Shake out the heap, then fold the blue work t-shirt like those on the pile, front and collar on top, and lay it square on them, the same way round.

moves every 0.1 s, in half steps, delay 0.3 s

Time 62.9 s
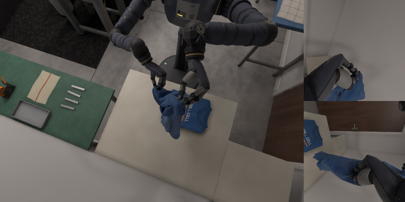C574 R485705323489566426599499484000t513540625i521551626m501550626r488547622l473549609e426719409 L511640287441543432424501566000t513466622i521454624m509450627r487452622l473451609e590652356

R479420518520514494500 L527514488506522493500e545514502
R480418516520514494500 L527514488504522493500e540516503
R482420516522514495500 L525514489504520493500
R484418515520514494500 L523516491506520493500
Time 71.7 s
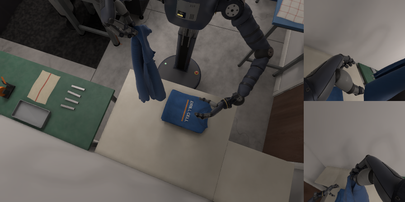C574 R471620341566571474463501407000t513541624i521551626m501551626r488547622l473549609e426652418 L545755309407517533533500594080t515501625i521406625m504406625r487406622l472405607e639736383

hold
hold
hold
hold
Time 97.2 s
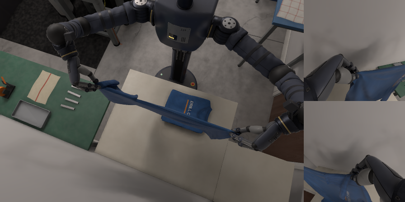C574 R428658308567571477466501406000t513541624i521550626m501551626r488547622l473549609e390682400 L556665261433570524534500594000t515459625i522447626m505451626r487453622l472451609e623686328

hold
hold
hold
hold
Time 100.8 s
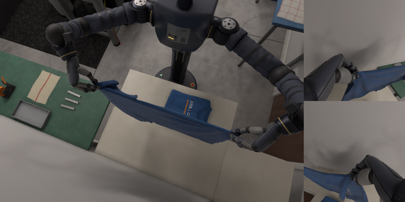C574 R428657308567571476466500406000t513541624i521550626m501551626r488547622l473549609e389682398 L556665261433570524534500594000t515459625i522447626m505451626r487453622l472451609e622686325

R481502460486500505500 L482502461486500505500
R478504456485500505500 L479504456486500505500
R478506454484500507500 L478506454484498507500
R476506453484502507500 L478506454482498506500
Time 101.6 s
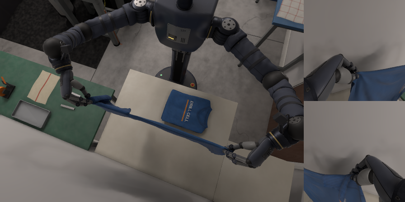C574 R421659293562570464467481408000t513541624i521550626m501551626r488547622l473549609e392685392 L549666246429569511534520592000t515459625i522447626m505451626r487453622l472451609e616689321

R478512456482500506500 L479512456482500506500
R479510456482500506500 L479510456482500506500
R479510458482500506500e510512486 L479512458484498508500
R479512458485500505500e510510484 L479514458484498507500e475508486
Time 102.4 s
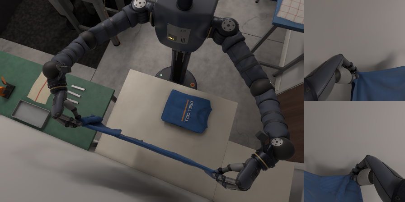C574 R411663272556563447470455416000t513541624i521550626m501551626r488547622l473549609e396691384 L539671226423563494530545584000t515459625i522447626m505451626r487453622l472451609e604694314

R481528459486500505500 L481526459486500505500
R482526463488500505500 L482526461486498505500
R483524467489502504500 L484524465488498505500
R488518474491502502500 L489520475491500504500
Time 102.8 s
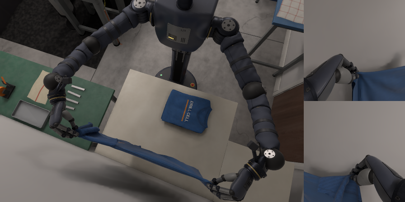C574 R406668262554559440472446421000t513541624i521550626m501551626r488547622l473549609e400694378 L535676216421560488529554579000t515459625i522447626m505451626r487453622l472451609e595694311

R492512484493500503500 L492512484493500503500
R496506493
R500500500
hold
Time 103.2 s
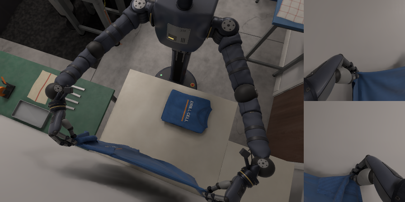C574 R403673255552556436473439425000t513541624i521550626m501551626r488547622l473549609e405696373 L531681209419556484527561574000t515459625i522447626m505451626r487453622l472451609e586694308

hold
hold
L500500500
hold
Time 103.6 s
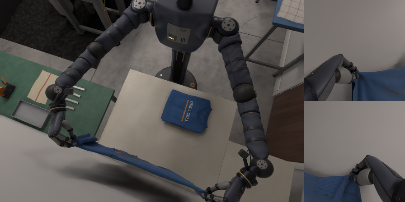C574 R403674255552556435474438426000t513541624i521550626m501551626r488547622l473549609e406696371 L531681208419555483527562574000t515459625i522447626m505451626r487453622l472451609e584694308

hold
hold
hold
hold
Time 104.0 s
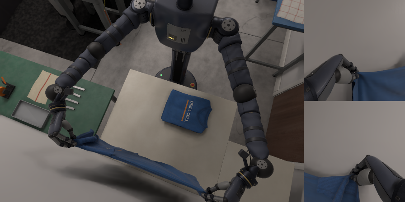C574 R403674254552556435474438426000t513541624i521550626m501551626r488547622l473549609e406696371 L531681208419556483527562574000t515459625i522447626m505451626r487453622l472451609e584694308

hold
hold
hold
hold
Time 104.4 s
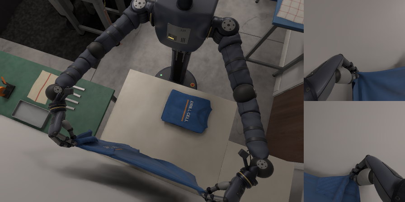C574 R403674255552556435474438426000t513541624i521550626m501551626r488547622l473549609e406696371 L531681208419556483527562574000t515459625i522447626m505451626r487453622l472451609e584694308

hold
hold
hold
hold
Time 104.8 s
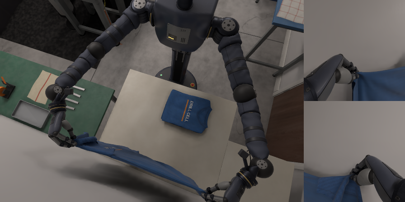C574 R403674255552556435474438426000t513541624i521550626m501551626r488547622l473549609e406696371 L531681208419556483527562574000t515459625i522447626m505451626r487453622l472451609e584694308

R502508509 L503508507
R505520515 L507520516
R509534525 L511532525
R515540534 L513540534
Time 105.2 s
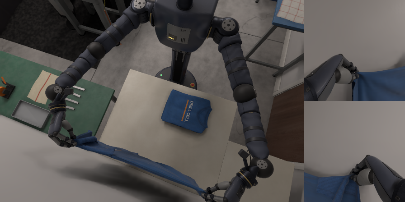C574 R403674255552556435474438426000t513541624i521550626m501551626r488547622l473549609e406696371 L531681208419556483527562574000t515459625i522447626m505451626r487453622l472451609e584694308

R515546541 L516546539
R515548542 L517548543
R514550544502500499500 L516548545502500499500e560542533
R516550547505500497500e474530560 L516548547504500499500
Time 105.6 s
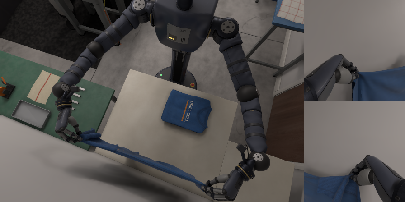C574 R405682260551556435474438426000t513541624i521550626m501551626r488547622l473549609e401704378 L533689214419556483527562574000t515459625i522447626m505451626r487453622l472451609e593704311

R518548547505498497500e476524558 L516546547504502499500
R518546547504498499500 L518546547504502499500
R518546547504500499500 L518546547507500497500
R518546547505500497500 L518544547
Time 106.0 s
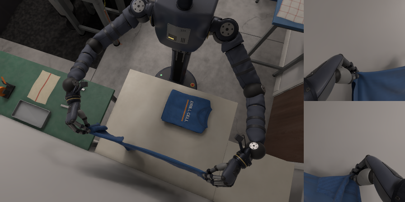C574 R408693270552557436472440425000t513541624i521550626m501551626r488547622l473549609e395713390 L537700224419557484527560576000t515459625i522447626m505451626r487453622l472451609e606715318

R518546547507498497500 L518542547504502499500
R517544549 L518544547506502499500
R517544549504500499500 L517544549507502497500
R517544549507500497500 L519542550505500497500
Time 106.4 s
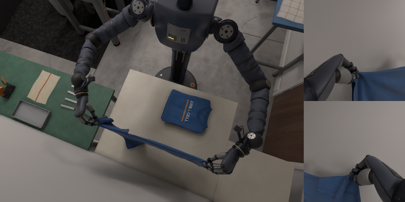C574 R412704281553558438472443423000t513541624i521550626m501551626r488547622l473549609e391718402 L540711234420558486527557578000t515459625i522447626m505451626r487453622l472451609e617720327

R517544549 L519542550504500499500
R517544549505498497500 L517542549504502499500e539496542
R518544547507500497500e492492552 L518542547505502497500
R518544547506500499500e492486550 L518542547507500497500
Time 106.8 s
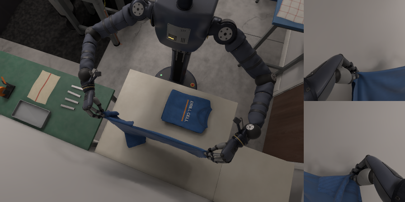C574 R416714291554560441471447420000t513541624i521550626m501551626r488547622l473549609e389719414 L544720245421560488528553580000t515459625i522447626m505451626r487453622l472451609e626722336

R518544547507498497500e495488548 L516542547506500499500
R519546550507498497500e495486546 L518542547507502497500
R519546550507500497500 L517542549507502497500
R518544547507500497500 L517540549507500497500
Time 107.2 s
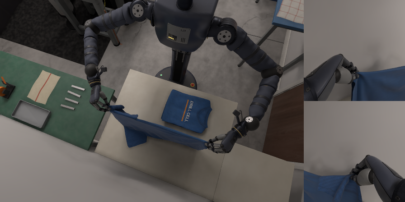C574 R420724302554562443471451418000t513541624i521550626m501551626r488547622l473549609e387718426 L548730256422561491529549582000t515459625i522447626m505451626r487453622l472451609e635720345

R518544547507500497500 L518540547507500497500
R518544547507500497500 L518540547507502497500
R518544547507500497500 L518542547507502497500
R519544550507498497500 L518540547507500497500
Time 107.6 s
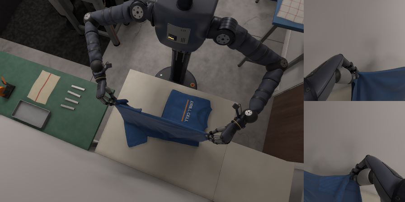C574 R424734313556563446470455416000t513541624i521550626m501551626r488547622l473549609e386715436 L552739267423563494530545584000t515459625i522447626m505451626r487453622l472451609e641718354

R519544550507498497500 L517540549507500497500
R517544549507500497500 L517540549507500497500
R519544550507500497500 L517540549507500497500
R520544548507500497500 L517540549507502497500e509506541
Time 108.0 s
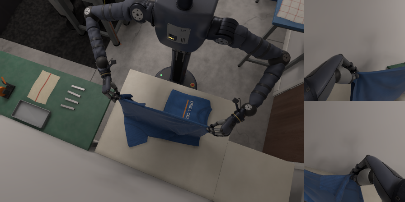C574 R427744324557565450469460414000t513541624i521550626m501551626r488547622l473549609e387713444 L556748277424565497531540586000t515459625i522447626m505451626r487453622l472451609e645717363

R518546547507500497500 L518540547507502497500
R517546549506500499500 L518540547506500499500
R517544549504500499500 L518540547504500499500
R519544550505500497500 L517540549504502499500
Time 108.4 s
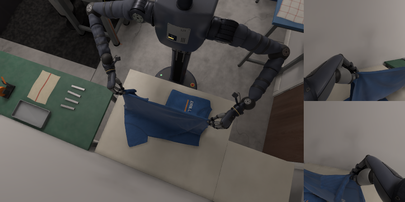C574 R431754334558566453468465412000t513541624i521550626m501551626r488547622l473549609e389714452 L560757288425566500532535588000t515459625i522447626m505451626r487453622l472451609e647719372

R519544550 L519540550505502497500
R517544549504500499500 L519540550505500497500e499506547
R517546549506500499500 L517538549504500499500
R518544547504498499500 L518538547504500499500
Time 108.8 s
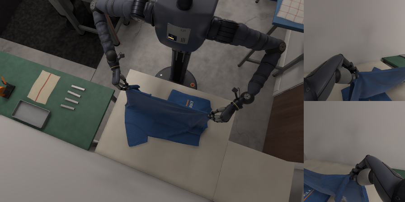C574 R435764345559567455467469411000t513541624i521550626m501551626r488547622l473549609e393717461 L564766299426567503532532589000t515459625i522447626m505451626r487453622l472451609e647723383

R518540545504498499500 L516536545504500499500
R515538542504500499500 L515532541504500499500
R511530533502500499500 L511526531504500499500
R509520523502500499500 L509518523
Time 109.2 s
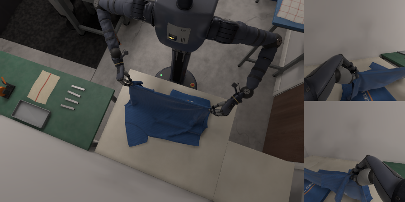C574 R439774356560568457468471410000t513541624i521550626m501551626r488547622l473549609e398718468 L568775310427568505532528590000t515459625i522447626m505451626r487453622l472451609e646726394

R504510509 L505510512
hold
R500500500
hold
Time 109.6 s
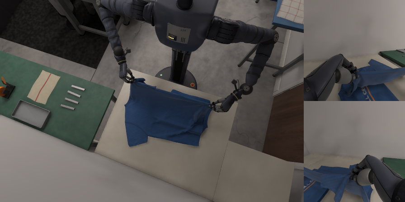C574 R442779363560568458467474409000t513541624i521550626m501551626r488547622l473549609e401719473 L570780316427568506532526591000t515459625i522447626m505451626r487453622l472451609e644728402

hold
hold
hold
hold
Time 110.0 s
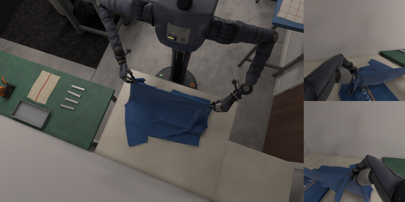C574 R442780363560568459467474409000t513541624i521550626m501551626r488547622l473549609e401719473 L570780316427568506532526591000t515459625i522447626m505451626r487453622l472451609e644728402

hold
hold
hold
hold
hold
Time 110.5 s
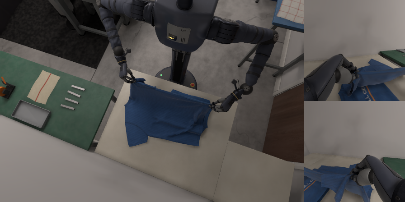C574 R442779363560568459467474409000t513541624i521550626m501551626r488547622l473549609e401719473 L570780316427568506532526591000t515459625i522447626m505451626r487453622l472451609e644728402

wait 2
R503506507 L501504506
R505512515 L503512513e500498508
R508518527 L508518520e496502516
R511524533 L512524527e490510526
R514528538 L513528532e486514534
R515530541 L513530532e484514533
R515532541 L513532532e482514531
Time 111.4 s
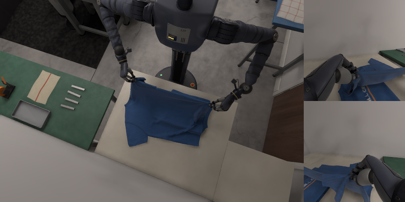C574 R443782366560568459467474409000t513541624i521550626m501551626r488547622l473549609e402719475 L571783319427568506532526591000t515459625i522447626m505451626r487453622l472451609e644728404

R515534541 L511532533e482512531
R514534538 L513530534e483510529
R514534538 L513530534e483510529
R514534538 L513530534e483510527
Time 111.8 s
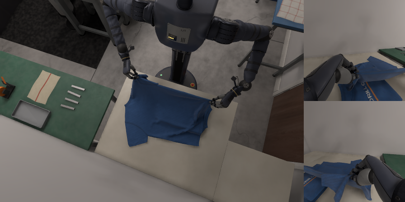C574 R446789375560568458467474409000t513541624i521550626m501551626r488547622l473549609e406719479 L574789326427568506532527591000t515459625i522447626m505451626r487453622l472451609e640731412

R515534541 L513530532e484510525
R514534538 L513530532e482510523
R514534538 L513530532
R514534536 L511530533
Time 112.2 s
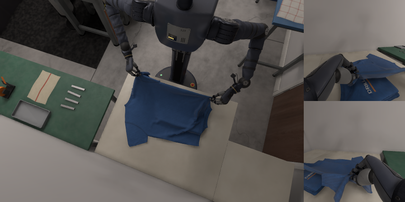C574 R449796383560568459467474409000t513541624i521550626m501551626r488547622l473549609e409720483 L576796333427568506532526591000t515459625i522447626m505451626r487453622l472451609e636734419

R514536538 L511528533
R512536538498500501500 L513530534498502500500
R512536536 L513530532
R514536536498500500500 L513528532498500501500
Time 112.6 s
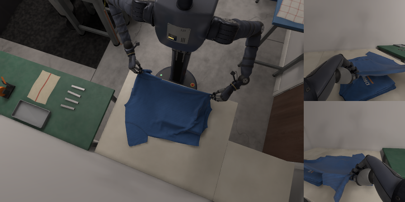C574 R452804392560568459467474409000t513541624i521550626m501551626r488547622l473549609e413722485 L579803340427568506532527591000t515459625i522447626m505451626r487453622l472451609e632736424

R512538536498500500500 L513528532
R512538536498500501500 L513528532498500501500
R512538536 L513528534
R513536534498500501500 L511526531498500500500
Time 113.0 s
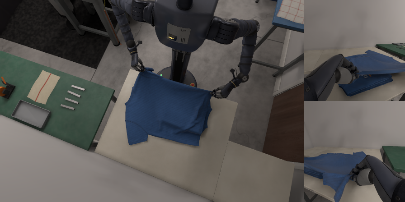C574 R455812400560568457467472410000t513541624i521550626m501551626r488547622l473549609e417726487 L581809348427568505533528590000t515459625i522447626m505451626r487453622l472451609e627738429

R512534529 L510524527498500500500e490504506
R509526523 L510518521e495504503
R505518515 L507514514e495504503
L503506507e498502501
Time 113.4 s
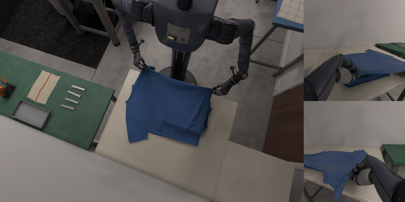C574 R458820407559567456467470410000t513541624i521550626m501551626r488547622l473549609e421730488 L584815355426567504532530590000t515459625i522447626m505451626r487453622l472451609e623741432

R500502502
L500500502
hold
hold
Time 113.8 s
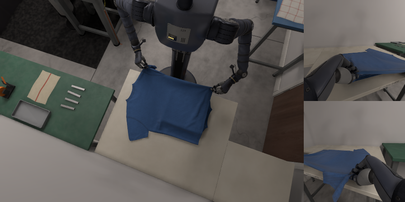C574 R459824411559567456467469410000t513541624i521550626m501551626r488547622l473549609e424732488 L585818358426567504532531590000t515459625i522447626m505451626r487453622l472451609e622741432

hold
hold
hold
hold
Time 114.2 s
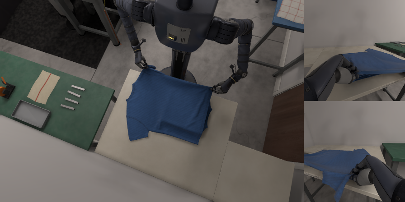C574 R459825411559567456468470410000t513541624i521550626m501551626r488547622l473549609e424732488 L585818358426567504532530590000t515459625i522447626m505451626r487453622l472451609e622741433

hold
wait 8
R496496491504500501500 L497498493502500499500
R494492482508500500500 L495498485505500497500
R490488471513500499500 L491496475508500492500
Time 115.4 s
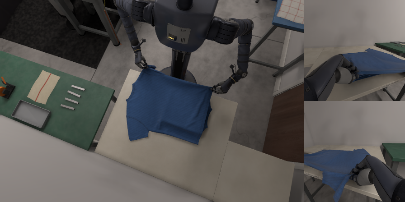C574 R459825411559567456468470410000t513541624i521550626m501551626r488547622l473549609e423732488 L585818358426567504532530590000t515459625i522447626m505451626r487453622l472451609e622741433

R486486462519500498500 L487496466513498489500
R484486455523502497500 L486496464515498489500e536482469
R483488451525502498500 L486496464515498487500
R483492451525500500500 L488498464515498487500
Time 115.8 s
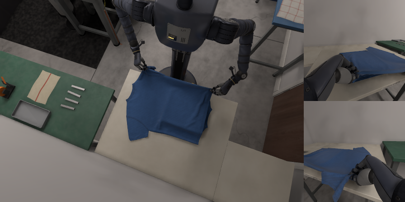C574 R457823406559570461468477408000t513541624i521550626m501551626r488547622l473549609e421731487 L584818354429570507533524591000t515459625i522447626m505451626r487453622l472451609e624741431

R482494453523500499500 L486498464515498487500
R484498453523502497500 L486500464515500487500
R484504453521500499500 L485502466515500489500
R484512455521498499500 L487506466515500489500
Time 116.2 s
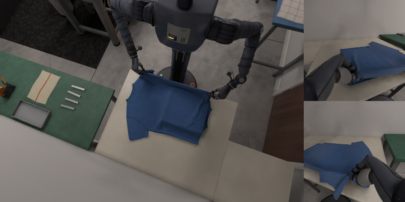C574 R454821396560576474467494406000t513541624i521550626m501551626r488547622l473549609e415729482 L581818347436575515534510594000t515459625i522447626m505451626r487453622l472451609e632737423

R484516455521500499500 L487510466513500489500e535476414
R482520455521500499500 L487514468513500489500
R484524455519498498500 L487516468513500489500
R483526457518498500500 L489518469513500489500
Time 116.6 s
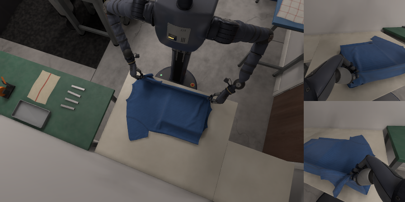C574 R451823387561578487467511406000t513541624i521550626m501551626r488547622l473549609e407731473 L578819340443578524534496594000t515459625i522447626m505451626r487453622l472451609e641732408

R483528459520500501500 L488520471513500489500
R485528459521500499500 L490520471512502491500
R487528460521498497500 L490520471512502491500
R486530462521498497500 L490522473513500489500
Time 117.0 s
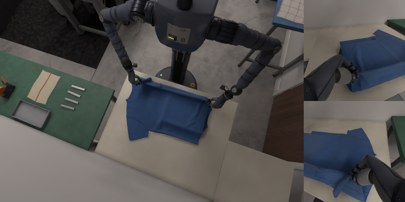C574 R447828378562578499468525409000t513541624i521550626m501551626r488547622l473549609e401734459 L576823333449580532534484593000t515458625i522447626m505451626r487453622l472451609e645728388

R484532461523498497500 L490524473513500489500
R487532466521498499500 L492524473512500491500
R489530469519498498500 L493524478512502493500
R493524478515498499500 L494518482508502494500
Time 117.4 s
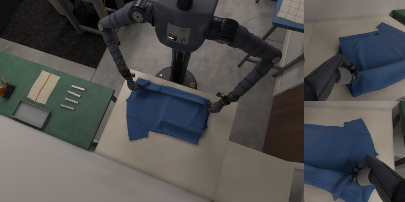C574 R444835369564576513469540414000t513541624i521550626m501551626r488547622l473549609e399738445 L574828327456580541533472590000t515458625i522447626m505451626r487453622l472451609e643728373

R493516484508498500500 L495512488505500495500
R496508493504500499500 L497506495503500497500
hold
hold
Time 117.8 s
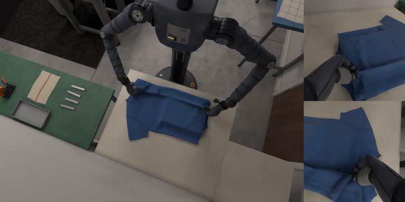C574 R442841364565573523471552419000t513541624i521550626m501551626r488547622l473549609e401744434 L572832323460579547532464588000t515458625i522447626m505451626r487453622l472451609e639734368

hold
R500500500
hold
Rt506530485i498483492m503492495r499503500l498503501 Lt504469484i498518492m500509495r500497500l499498501
